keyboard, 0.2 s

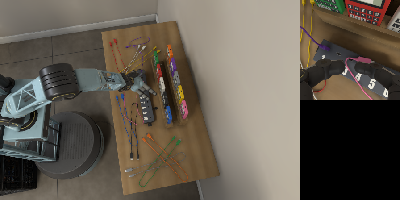R -54 1330 638, 38 82 43, 54 18 -82, 16, tips 0 -21 158, 30 124 157, 0 19 160, -30 124 158. Base. Camera 1420, 0 94 35, 100 0 0

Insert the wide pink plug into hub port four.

> a1 f1 w2 k2 e10 j7 x1
